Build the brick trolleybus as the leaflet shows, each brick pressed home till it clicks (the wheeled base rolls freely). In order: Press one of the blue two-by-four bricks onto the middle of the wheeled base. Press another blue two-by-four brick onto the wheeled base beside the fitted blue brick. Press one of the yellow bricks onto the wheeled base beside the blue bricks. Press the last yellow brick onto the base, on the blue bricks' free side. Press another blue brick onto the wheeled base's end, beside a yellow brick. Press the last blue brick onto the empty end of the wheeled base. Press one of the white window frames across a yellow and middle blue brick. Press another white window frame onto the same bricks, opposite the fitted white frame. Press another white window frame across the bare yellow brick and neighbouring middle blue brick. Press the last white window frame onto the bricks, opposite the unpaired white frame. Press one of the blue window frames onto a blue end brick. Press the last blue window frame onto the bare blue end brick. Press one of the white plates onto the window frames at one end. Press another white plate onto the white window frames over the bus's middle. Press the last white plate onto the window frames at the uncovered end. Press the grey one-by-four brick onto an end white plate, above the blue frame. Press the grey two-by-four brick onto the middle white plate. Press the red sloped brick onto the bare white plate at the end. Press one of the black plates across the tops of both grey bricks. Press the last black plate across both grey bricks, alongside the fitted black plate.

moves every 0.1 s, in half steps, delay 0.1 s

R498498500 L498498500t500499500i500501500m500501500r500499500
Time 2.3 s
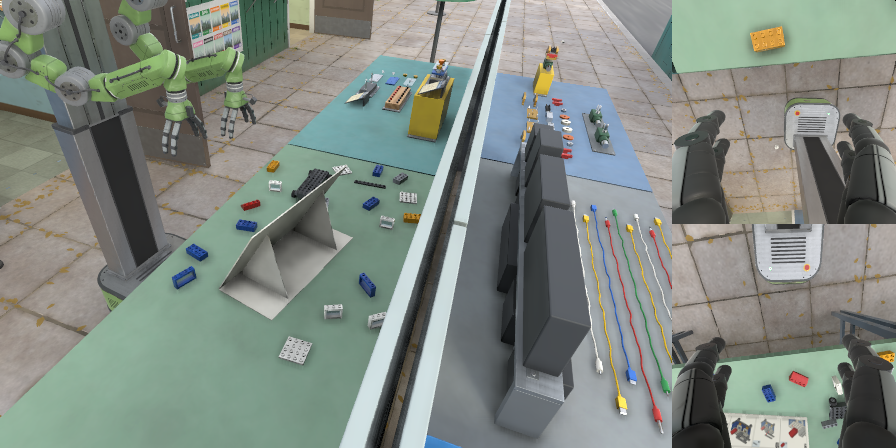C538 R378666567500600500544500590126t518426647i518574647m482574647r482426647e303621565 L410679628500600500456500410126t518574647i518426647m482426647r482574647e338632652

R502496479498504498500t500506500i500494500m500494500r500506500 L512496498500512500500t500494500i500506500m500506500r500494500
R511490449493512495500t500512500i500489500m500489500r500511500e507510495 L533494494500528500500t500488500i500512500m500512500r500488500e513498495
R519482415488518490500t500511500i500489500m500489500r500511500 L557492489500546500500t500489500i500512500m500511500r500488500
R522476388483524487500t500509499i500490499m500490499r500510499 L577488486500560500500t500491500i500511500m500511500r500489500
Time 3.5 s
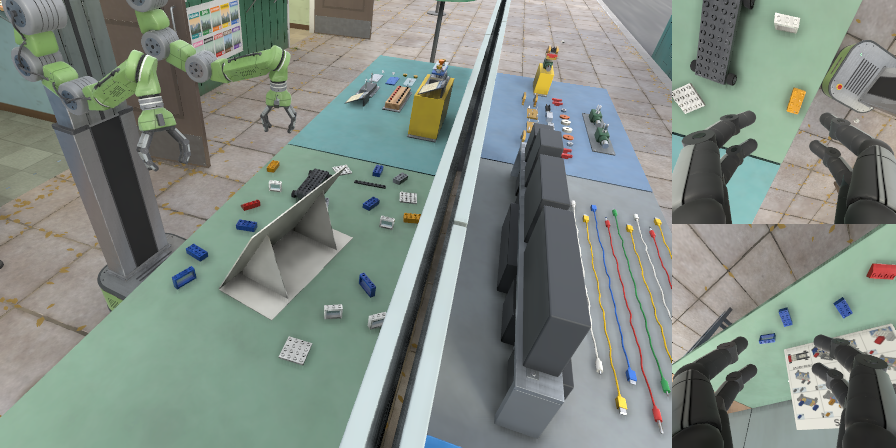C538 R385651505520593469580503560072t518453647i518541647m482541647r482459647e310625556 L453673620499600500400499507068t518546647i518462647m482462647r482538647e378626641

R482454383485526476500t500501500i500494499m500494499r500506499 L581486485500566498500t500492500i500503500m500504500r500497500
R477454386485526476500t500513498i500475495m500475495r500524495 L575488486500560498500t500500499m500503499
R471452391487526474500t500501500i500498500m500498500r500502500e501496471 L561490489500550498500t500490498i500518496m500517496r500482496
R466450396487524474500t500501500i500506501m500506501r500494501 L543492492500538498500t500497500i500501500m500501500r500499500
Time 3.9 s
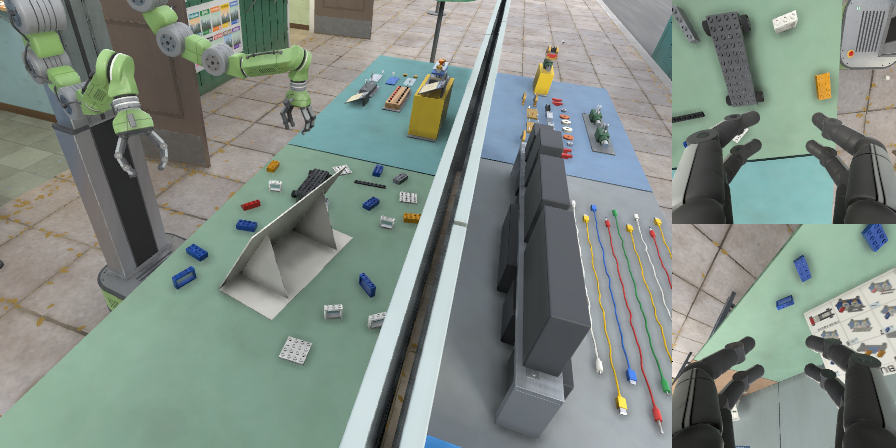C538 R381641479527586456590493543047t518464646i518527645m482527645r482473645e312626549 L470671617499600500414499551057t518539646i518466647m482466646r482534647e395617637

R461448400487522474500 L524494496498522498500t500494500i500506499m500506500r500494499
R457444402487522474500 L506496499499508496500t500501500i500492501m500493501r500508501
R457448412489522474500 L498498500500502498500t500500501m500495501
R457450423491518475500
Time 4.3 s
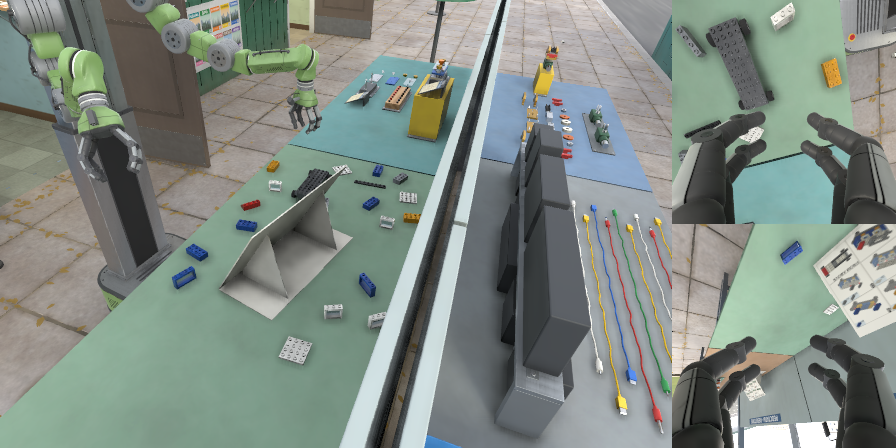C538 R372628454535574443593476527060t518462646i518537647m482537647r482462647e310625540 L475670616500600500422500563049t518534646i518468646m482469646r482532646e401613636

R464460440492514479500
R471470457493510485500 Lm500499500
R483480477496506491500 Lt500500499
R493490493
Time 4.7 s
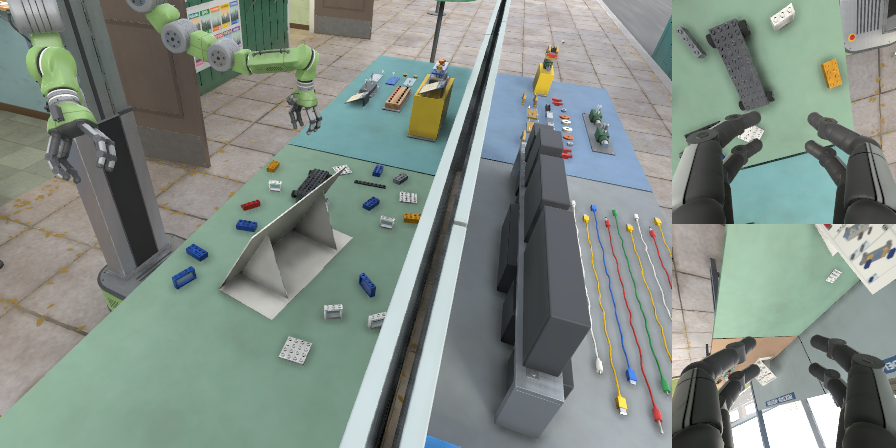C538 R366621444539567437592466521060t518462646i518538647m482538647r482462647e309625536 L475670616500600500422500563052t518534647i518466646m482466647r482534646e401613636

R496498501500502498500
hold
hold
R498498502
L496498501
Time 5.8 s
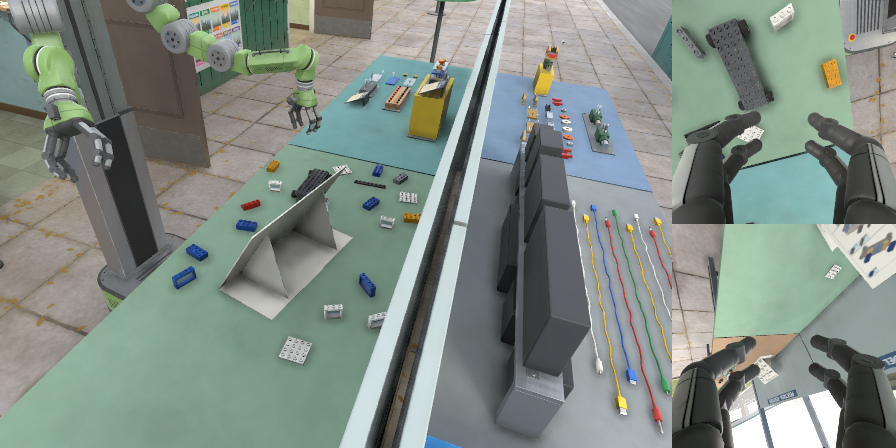C538 R366621444539567437592466520060t518462646i518538647m482538647r482462647e309625536 L475670616500600500422500563052t518534646i518466646m482466647r482534646e400613636

B503499502
B509497505
B516495508
B522493511
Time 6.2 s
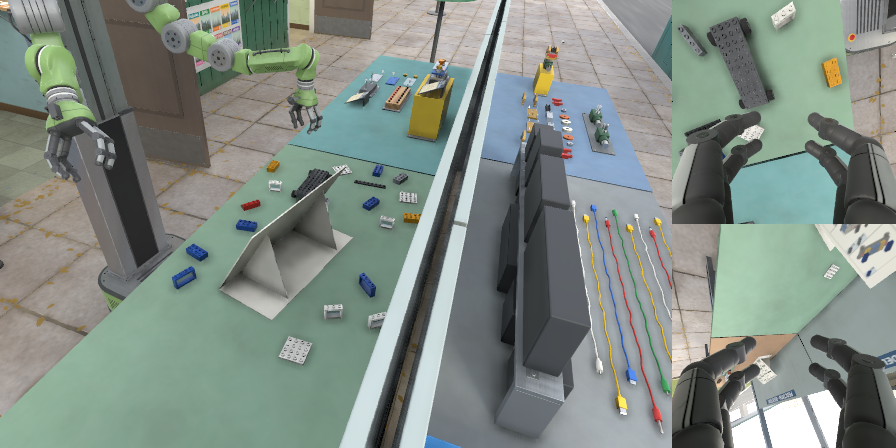C538 R369620443540567437591465521060t518462646i518538647m482538647r482462647e311625535 L476670617500600500422500562052t518534646i518466646m482466647r482534646e402613636

B527492515
B532490518
B537489520
B541488522
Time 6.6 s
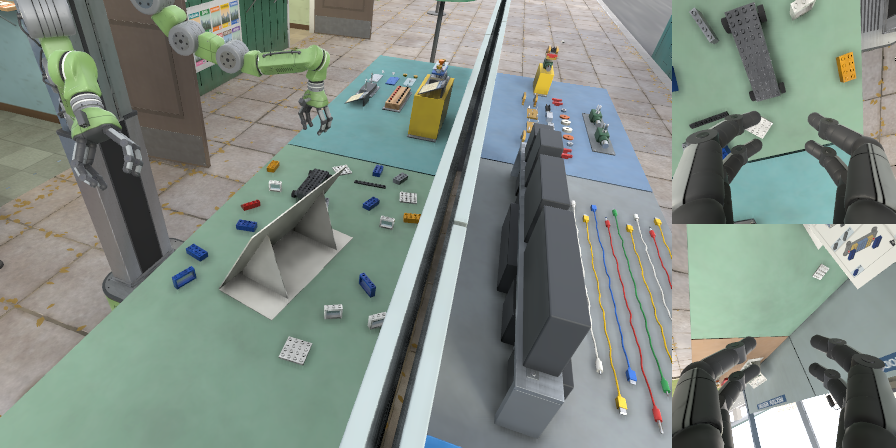C538 R388621437543567439590466526060t518462646i518538647m482538647r482462647e323625527 L486670616500600500419500559052t518534646i518466646m482466647r482534646e410613632

B545487524
B548486526
B551485527
B552485528
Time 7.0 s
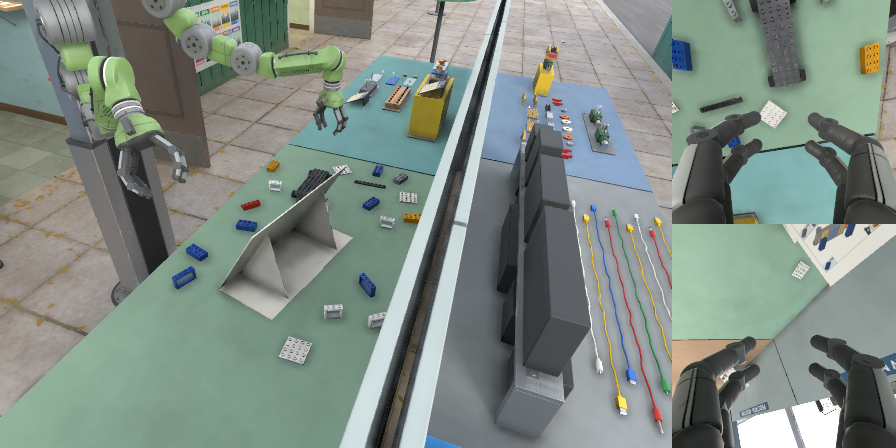C538 R416621431547567442588465532060t518462646i518538647m482538647r482462647e344625516 L501670616500600500415500552052t518534646i518466646m482466647r482534646e423613627

B553485529
B553485529
B553484528
B552484528
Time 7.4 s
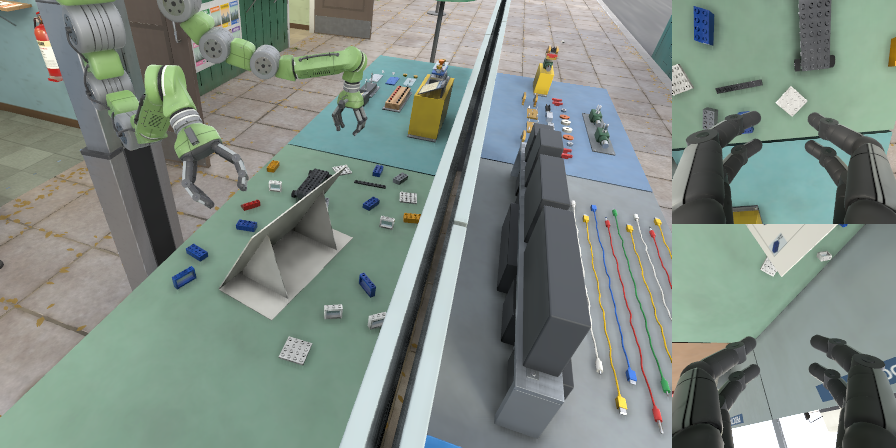C538 R454621426552567447585466541060t518462646i518538647m482538647r482462647e377625503 L521670618500600500410500544052t518534646i518466646m482466647r482534646e444613621

B550485527
B548486526
B544487524
B540488522
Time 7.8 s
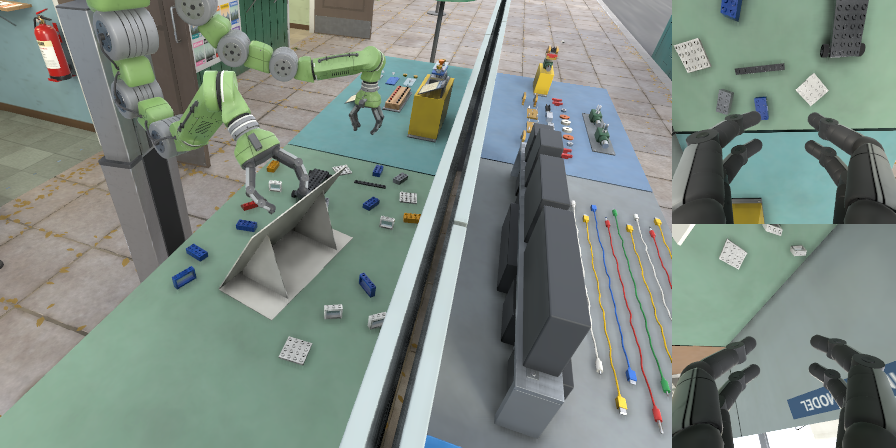C538 R482621424556567451582466546060t518462646i518538647m482538647r482462647e397625497 L535670621500600500407500537052t518534646i518466646m482466647r482534646e456613619

B536489519
B531491517
B526493514
B520494511
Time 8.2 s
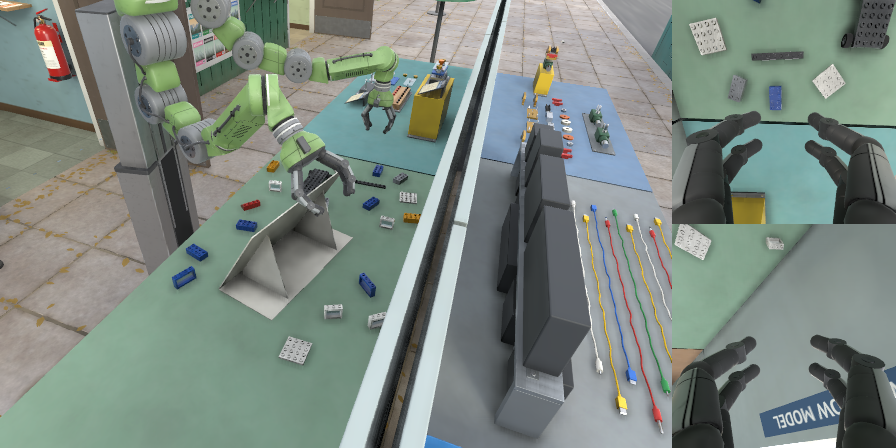C538 R504621425559567454579466551060t518462646i518538647m482538647r482462647e416625492 L546670624500600500405500532052t518534646i518466646m482466647r482534646e467613617

B514495508
B508497504
hold
hold
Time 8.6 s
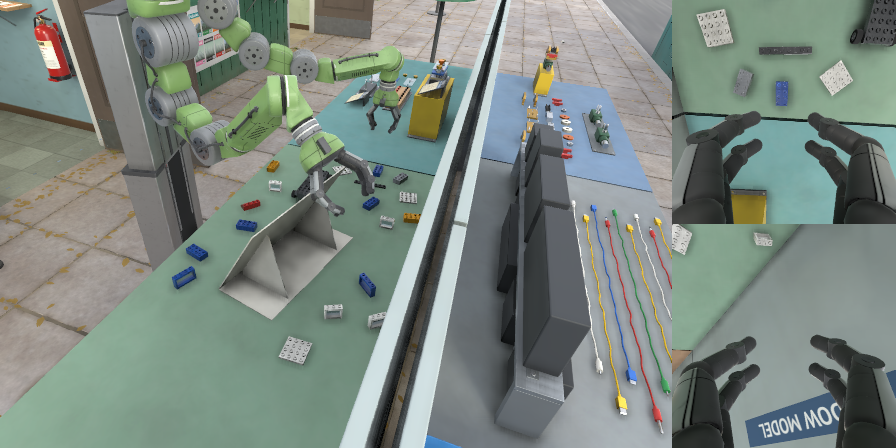C538 R512621425559567456578466553060t518462646i518538647m482538647r482462647e424625490 L550670625500600500405500530052t518534646i518466646m482466647r482534646e472613617

hold
hold
hold
hold
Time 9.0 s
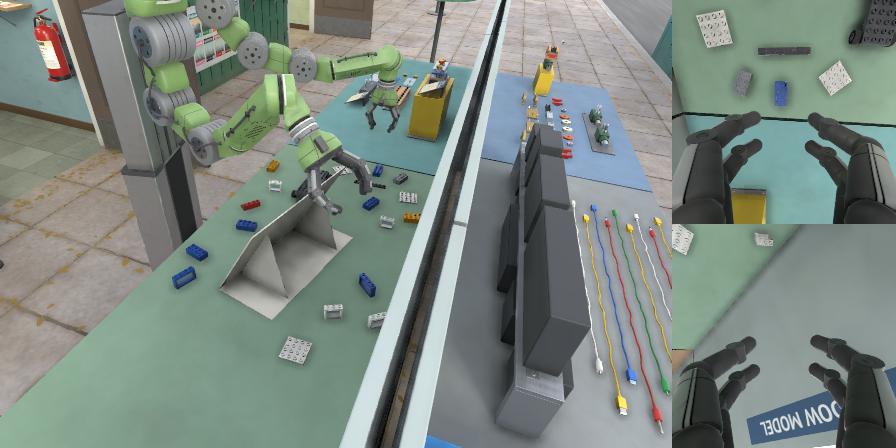C538 R511621425560567456578466553060t518462646i518538647m482538647r482462647e424625490 L549670625500600500405500530052t518534646i518466646m482466647r482534646e473613617

hold
hold
hold
hold
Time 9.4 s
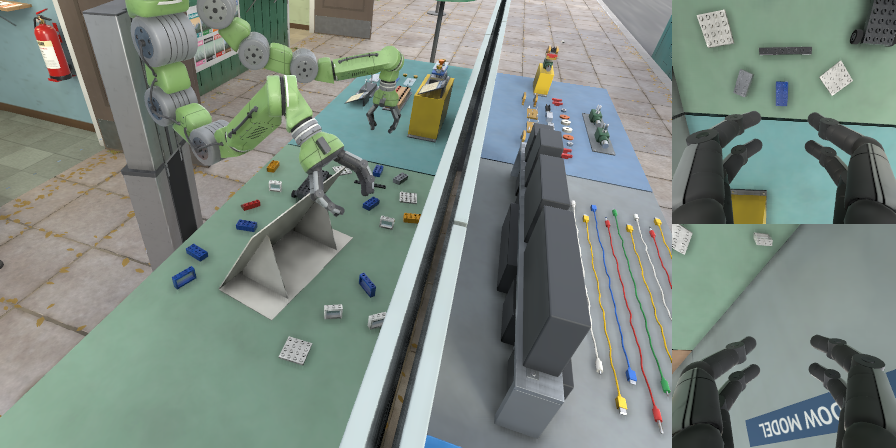C538 R511621425560567456578466553060t518462646i518538647m482538647r482462647e424625490 L550670625500600500405500530052t518534646i518466646m482466647r482534646e473613617

R496504501 L496504501
R498518500e504518499 L498516500e504514499
R500532500e504534499 L498532500e504530499
R500542502e502542500 L498544500e502540500
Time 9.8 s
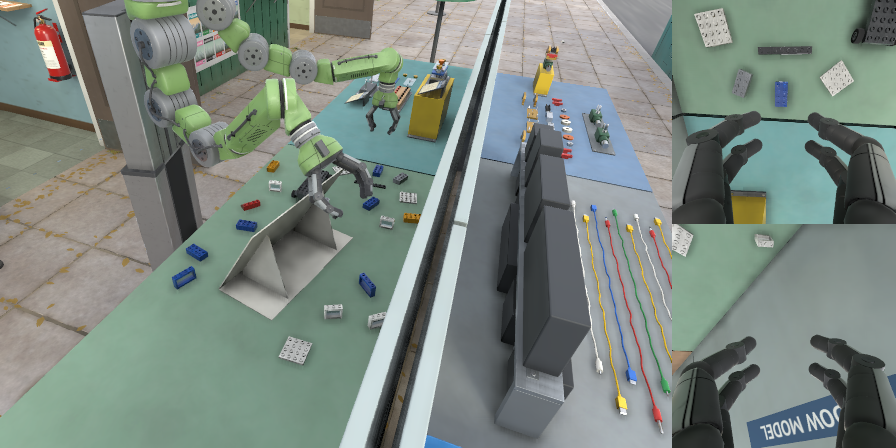C538 R511624425560567456578466552060t518462646i518538647m482538647r482462647e424627490 L549673625500600500405500530052t518534646i518466646m482466647r482534646e473614617

R498548500e498544502 L498548500e502542500
R496548501e500544502 L498546500e502542500
R496540501e502542500 L496540501e504540499
R496536501e504540499 L496536501e504538499
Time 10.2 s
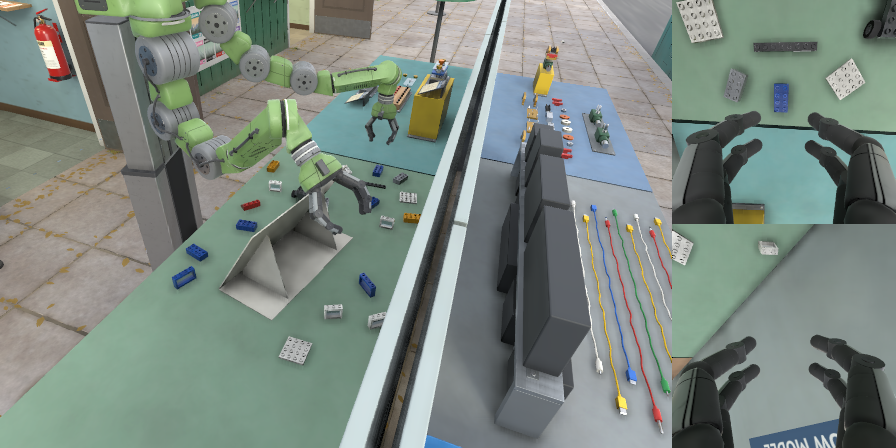C538 R511634425560567456578466553060t518462646i518538647m482538647r482462647e424637490 L550684625500600500405500530052t518534646i518466646m482466647r482534646e473624617

R498540500e504540499 L496540501e504540499
R498542500e504542499 L498540500e504540499
R498542500e504542499 L498540500e504540499
R498538500e504542499 L498540500e504540499
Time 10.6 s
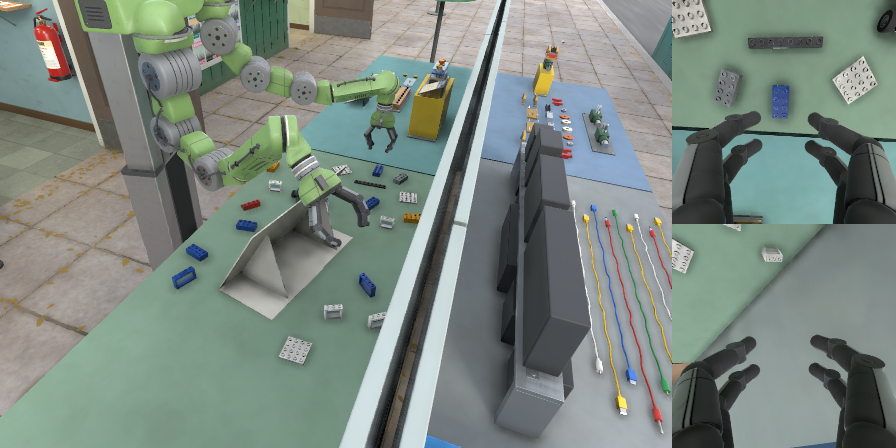C538 R511645425560567456578466553060t518462646i518538647m482538647r482462647e424648490 L550694625500600500405500530052t518534646i518466646m482466647r482534646e473635617

R498536500e504540497 L498538500e504540499
R496528501e506536497 L498528500e504538499
R496516501e506522497 L496514501
hold
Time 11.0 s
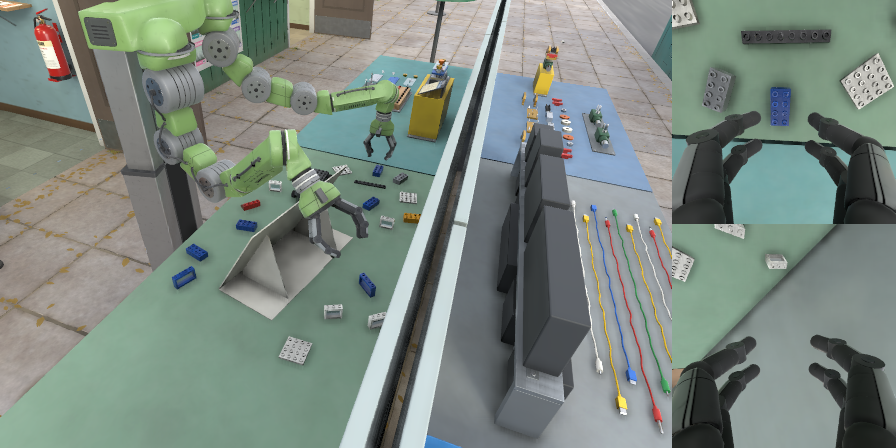C538 R511651425560567455578466553060t518462646i518538647m482538647r482462647e424654490 L550700625500600500405500530052t518534646i518466646m482466647r482534646e473642617

hold
hold
hold
L498500500
L501514494t500498500i500503500m500503499r500497500
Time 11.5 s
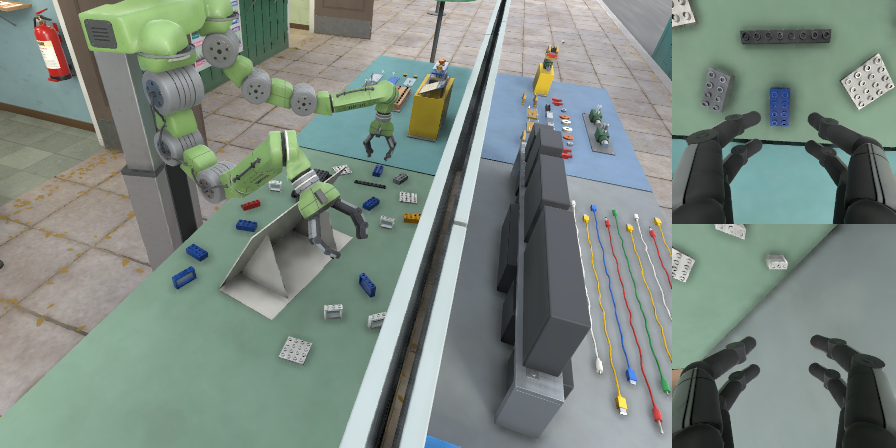C538 R511651425560567455578466553060t518462646i518538647m482538647r482462647e424655490 L549700625500600500405500530052t518534646i518466646m482466647r482534646e473643617

L503536481500502500500t500493499i500511498m500512498r500489498
L502556479t500496500i500504500m500503500r500497500
L500564490t500491499i500512498m500512498r500488498
L498554498t500501501i500497501m500497501r500503501
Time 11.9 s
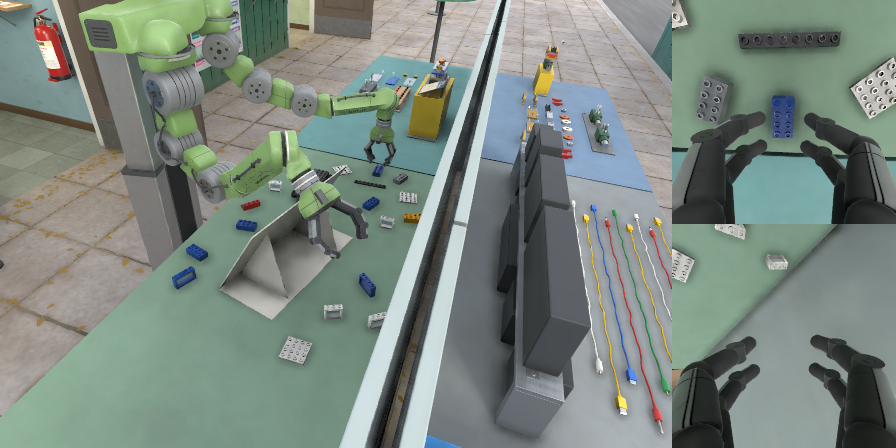C538 R511651425560567456578466553060t518462646i518538647m482538647r482462647e424655490 L550707622499600500405499531040t518529646i518473645m482473646r482527645e474644615

R498498502 L496532501
L498512500
hold
L496500501
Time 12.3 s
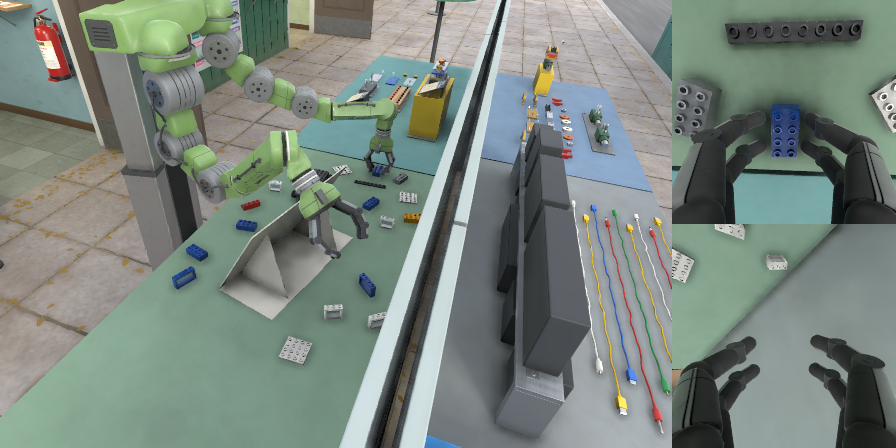C538 R511651425560567456578466553060t518462646i518538647m482538647r482462647e424655490 L551716622499600500405500531043t518530647i518471646m482471647r482530646e474645615

Lt500497500i500502500m500503500r500498500
Lt500491500i500508500m500509500r500492500
Lt500488500i500511500m500512500r500489500
Lt500493500i500511500m500510500r500489500
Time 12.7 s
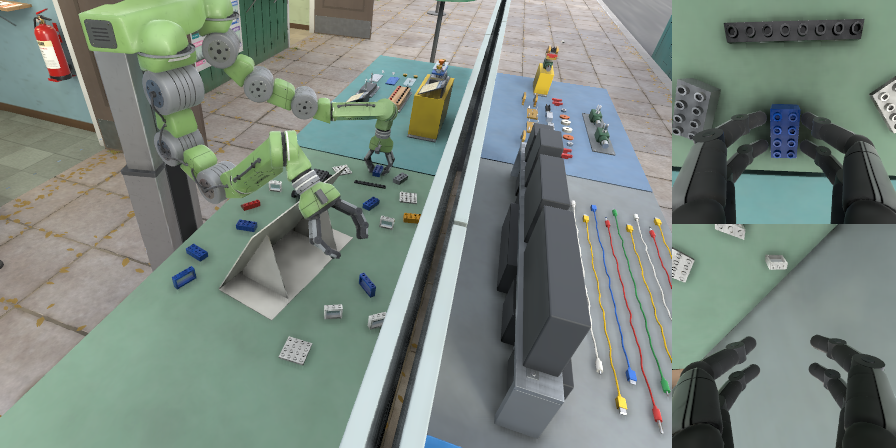C538 R511651425560567456578466553060t518462646i518538647m482538647r482462647e424655490 L550716622500600500405500531030t518522647i518476646m482477647r482524646e474646615

Lt500499500i500499500m500502500r500499500
Lt500487495i500518494m500518493r500483494
Lt500474488i500535483m500535482r500466483
Lt500466480i500546471m500546470r500455471
Lt500467481i500545472m500545471r500456472
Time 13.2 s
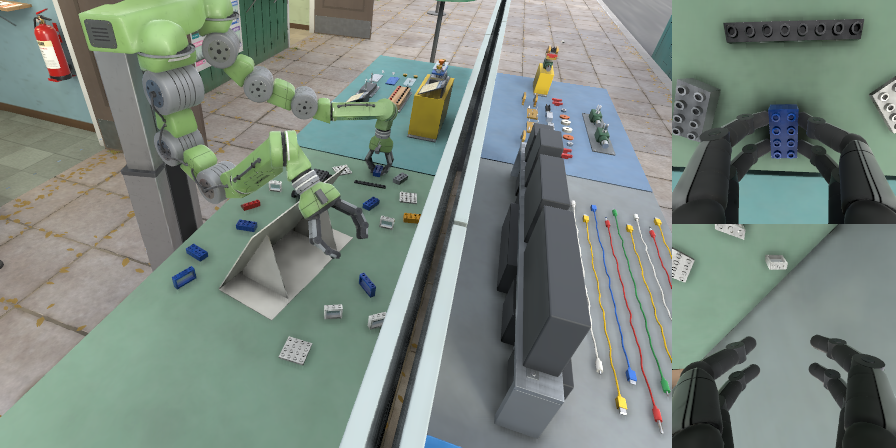C538 R511651425560567456578466553060t518462646i518538647m482538647r482462647e424655490 L550716622500600500405500531026t518520646i518478646m482480646r482521646e474646615

L498490500r500457474
L498480500
L496460501t500468483
L496442501
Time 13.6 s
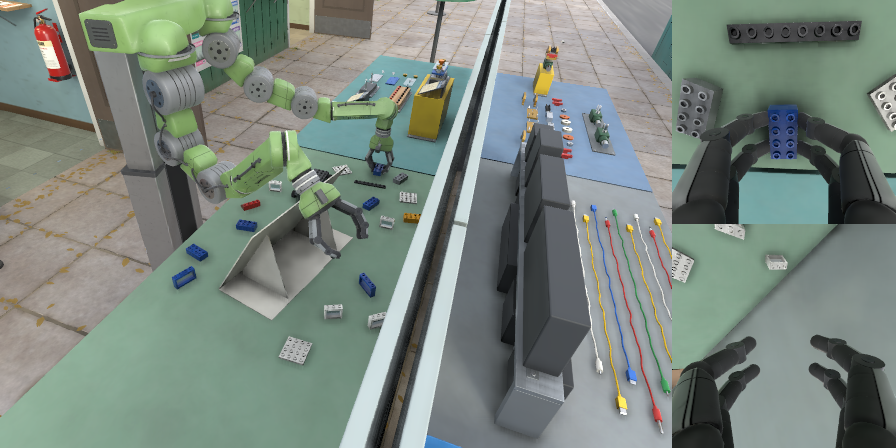C538 R511651425560567456578466553060t518462646i518538647m482538647r482462647e424655490 L551714622500600500405500531024t518519646i518478646m482480646r482520645e474645615

L498440500
L498448500
L498470500
L496490501
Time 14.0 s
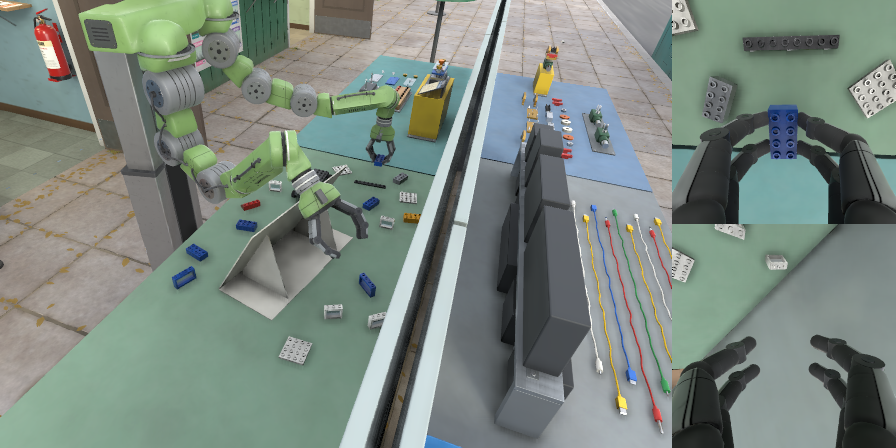C538 R511651425560567456578466553060t518462646i518538647m482538647r482462647e424655490 L551702622500600500405500531024t519519646i518478646m482480646r482520645e473643615

hold
hold
L471498485500520500500
L439496467500542500500
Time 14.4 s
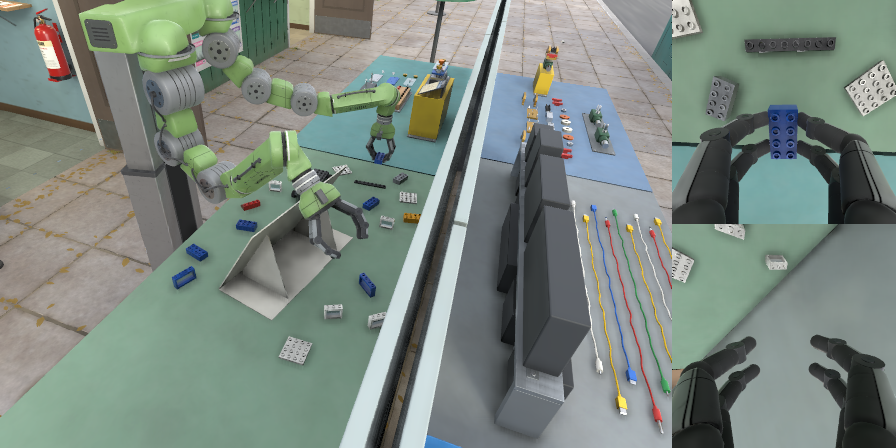C538 R511651425560567456578466553060t518462646i518538647m482538647r482462647e424655490 L550701622500600500405500531024t519519646i518478646m482480646r482520645e473643615

L410496452500558500500
L393494441500570500500
L387494438498578502500
L389494438499578504500
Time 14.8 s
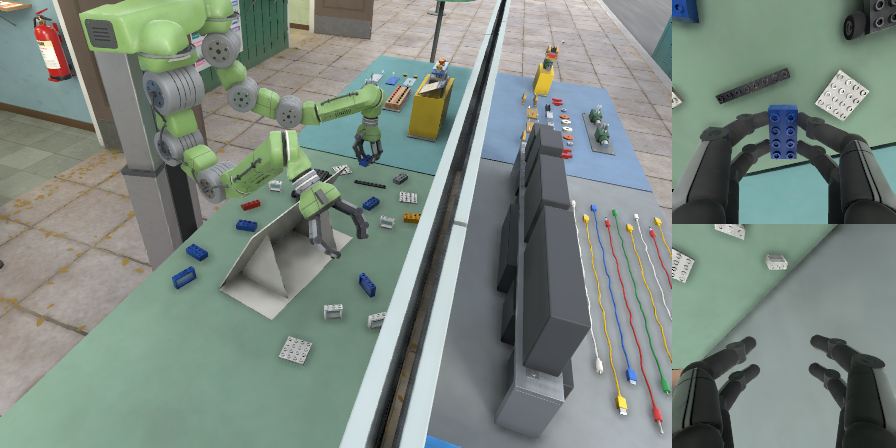C538 R511651425560567455578466553060t518462646i518538647m482538647r482462647e424655490 L534700613501600500425501566024t519519646i518478646m482480646r482520645e457655610

L389496438499578504500
L389498439499578504500
L387498440499578504500
L389498438498578502500
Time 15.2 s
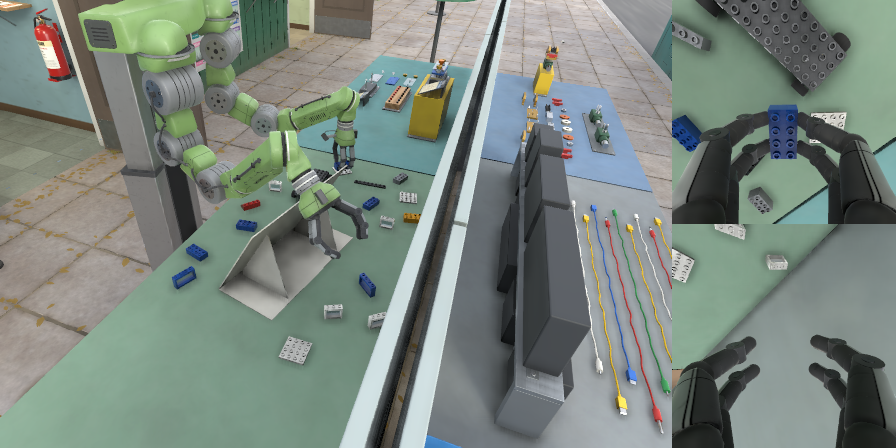C538 R511651425560567456578466552060t518462646i518538647m482538647r482462647e424655490 L510699599500600500473500596024t519519646i518478646m482480646r482520645e437661606

L396502442498572502500
L409510450499562504500i500546471
L434522466499546504500
L459528479498528502500
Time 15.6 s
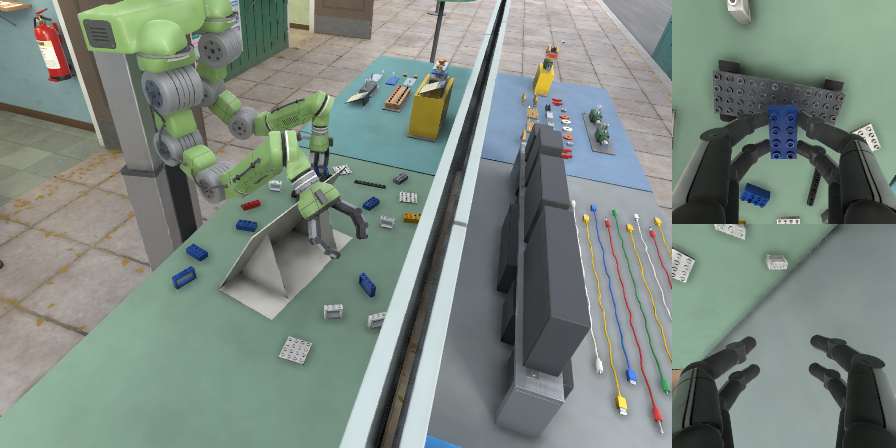C538 R511651425560567456578466552060t518462646i518538647m482538647r482462647e425655490 L486700586499600500529500596024t519519646i518478646m482480646r482520645e417665606

L480520492498514502500
hold
hold
hold
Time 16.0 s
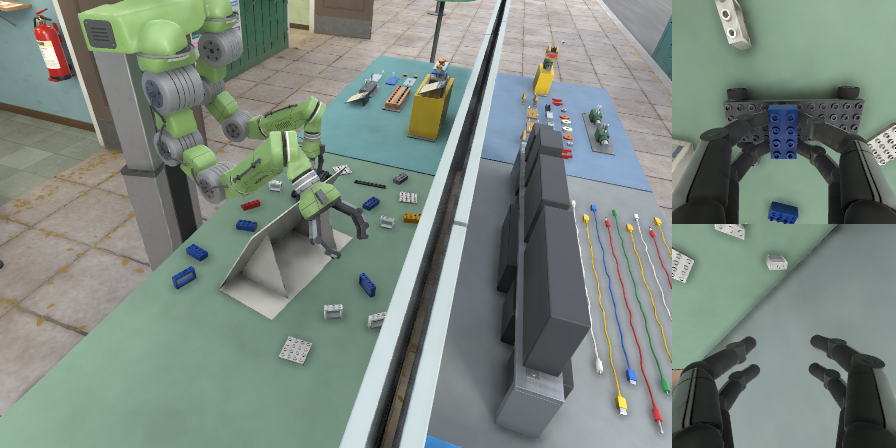C538 R511651425560567456578466553060t518462646i518538647m482538647r482462647e425655490 L483703584498600500538501593024t519519646i518478646m482480646r482520645e415667606

L498506498498498500500
L497512496
L500510498498500500500
L500506500e500500500
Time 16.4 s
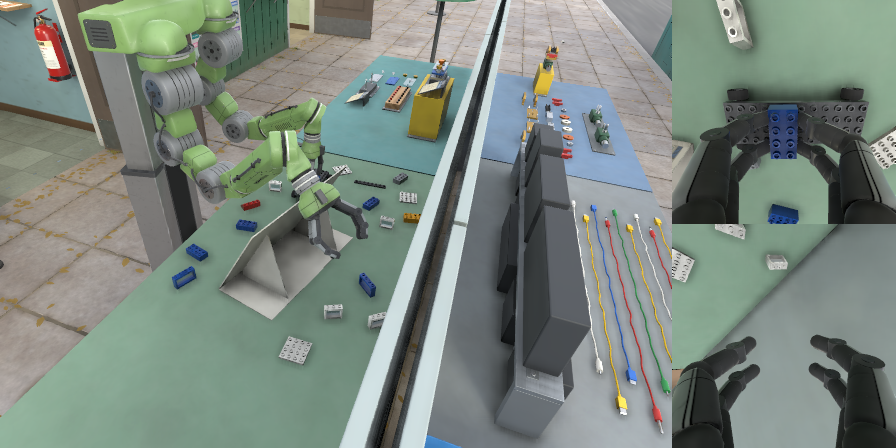C538 R511651425560567456578466553060t518462646i518538647m482538647r482462647e425655490 L483705584498600499537502593024t519519646i518478646m482480646r482520645e415668606

L498506500e498498500
L496506501e496498501
L496506501e498500500
Re500502500 L498504502e496496501
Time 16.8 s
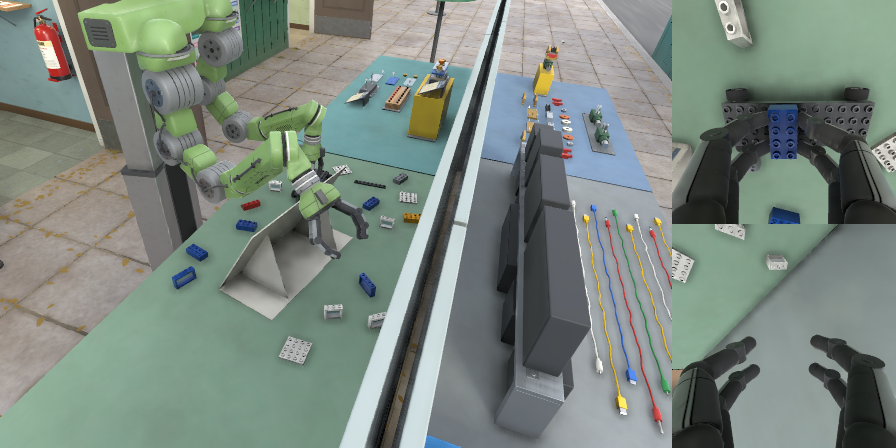C538 R511651425560567456578466553060t518462646i518538647m482538647r482462647e424655490 L483707583498600499537502593024t519519646i518478646m482480646r482520645e414668606

Re502504500 L496504503e494496501
L496504503
L498504502
L502506500
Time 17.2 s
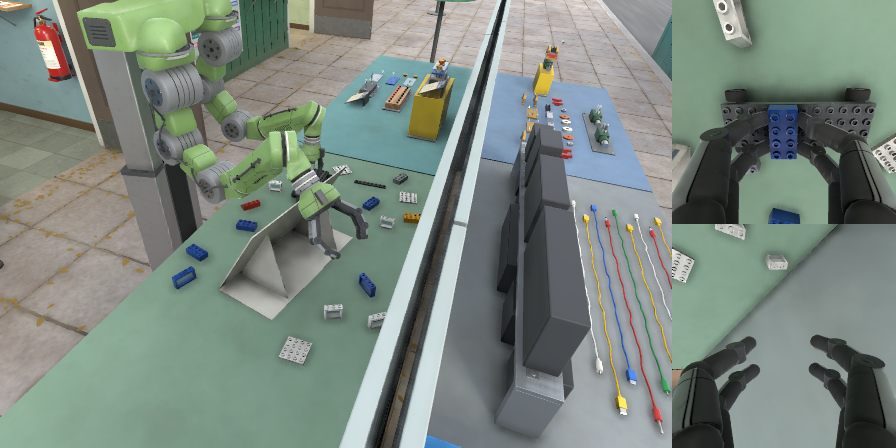C538 R511651425560567456578466553060t518462646i518538647m482538647r482462647e425655490 L483707584498600499537502593024t519519646i518478646m482480646r482520645e414667606

L500512500
L498516502m500545471r500458476
L496524503
L496530503t500468482i500545473m500545472r500457474
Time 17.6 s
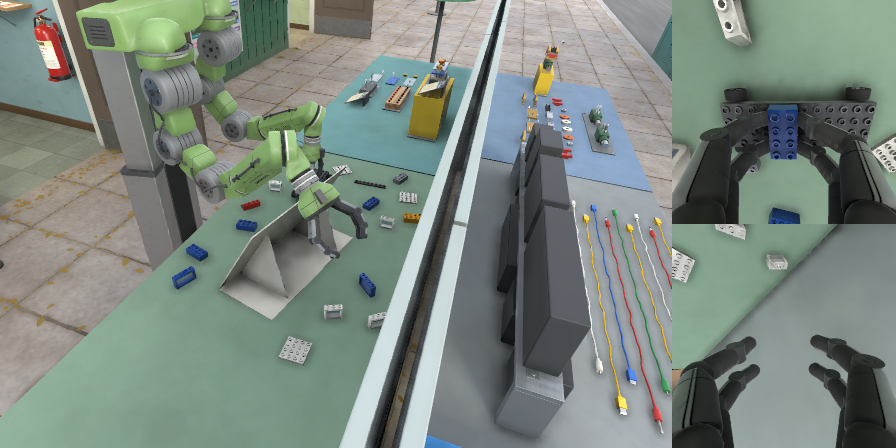C538 R511651425560567456578465553060t518462646i518538647m482538647r482462647e425655490 L483707583498600499537502593024t519519646i518478646m482480646r482520645e414667606

L496534503498500500500
L496536503498500498500
L496536503501498504500
L498536502504500509500
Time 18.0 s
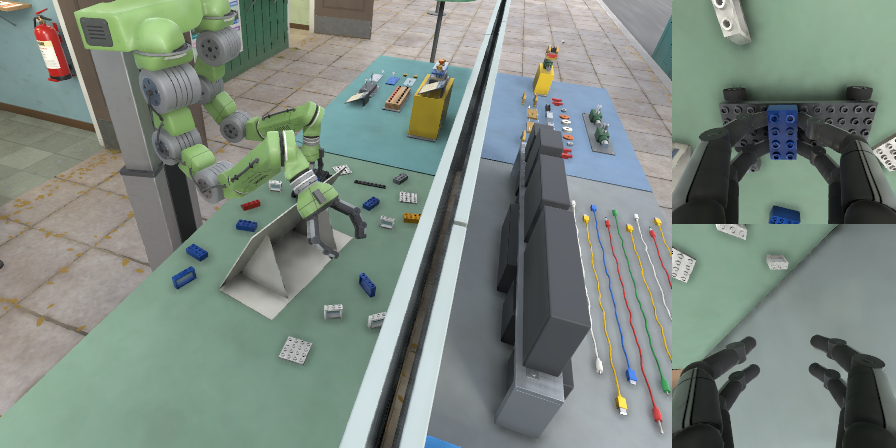C538 R510651425560567456578465553060t518462646i518538647m482538647r482462647e425655490 L483707583501600497537502593024t519518645i518478645m482480646r482520645e413668607

L499536504501500508500
L496534503498498502500
L496522503
L496510503
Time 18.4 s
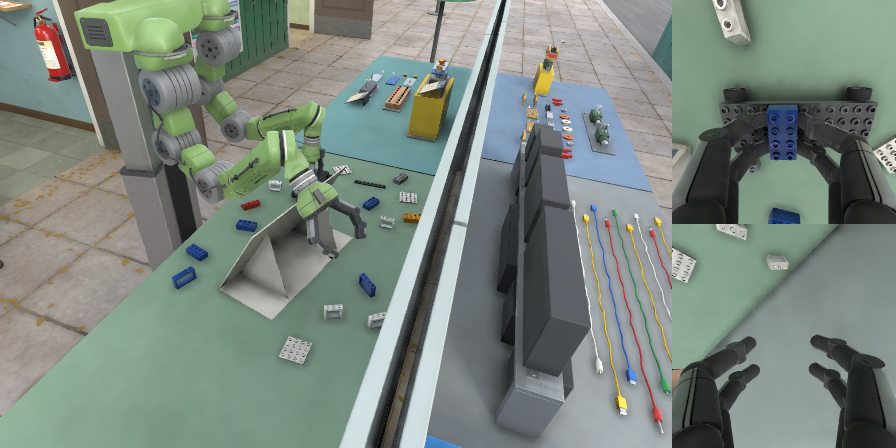C538 R510651425560567456578465553060t518462646i518538647m482538647r482462647e425655490 L483707583499600498537502593024t519518645i518478645m482479646r482520644e414668606

L499508504
hold
L496510501500500500500
hold
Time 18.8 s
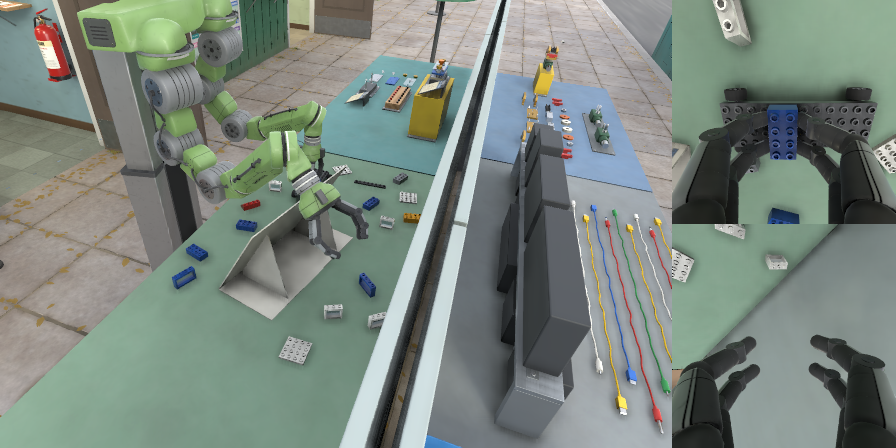C538 R511651425560567456578466553060t518462646i518538647m482538647r482462647e425655490 L483707584498600498537503593024t519518645i518478646m482479646r482520644e414667606

hold
hold
hold
L498500502
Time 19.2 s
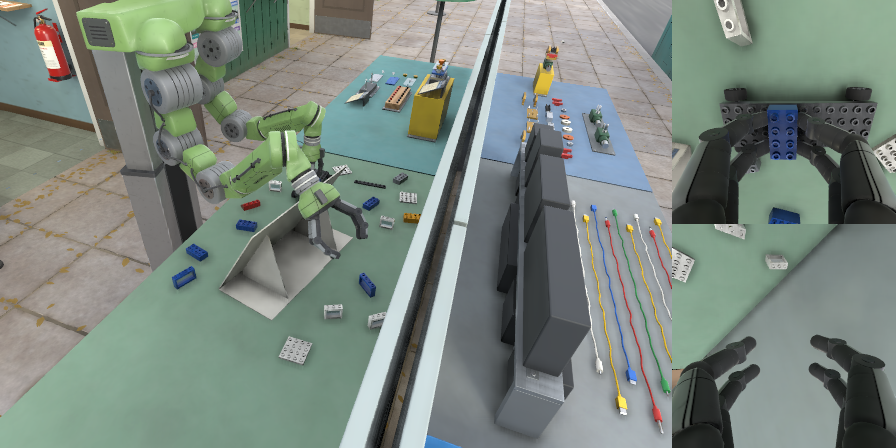C538 R511651425560567456578466553060t518462646i518538647m482538647r482462647e425655490 L483707583499600498537502593024t519518645i518478646m482480646r482520644e414667606

L498490502
L498484502
L496484503
hold
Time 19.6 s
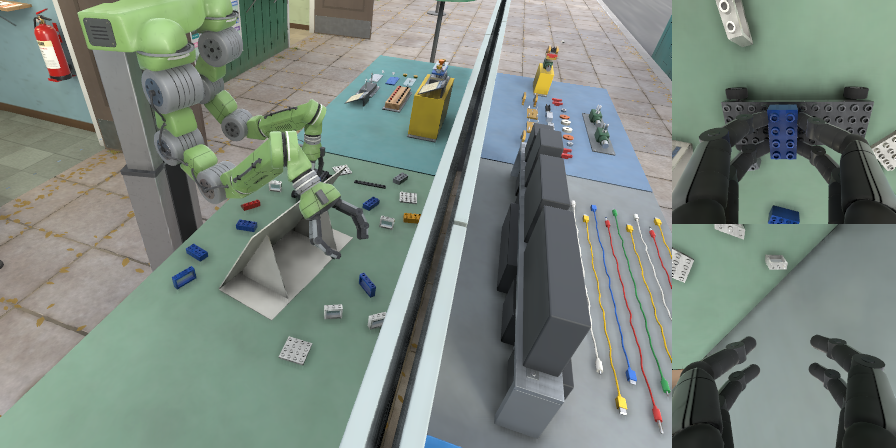C538 R511651425560567456578466553060t518462646i518538647m482538647r482462647e425655490 L483705584498600498537502593024t519518645i518478646m482480646r482520645e414666606

L498496500
hold
hold
hold
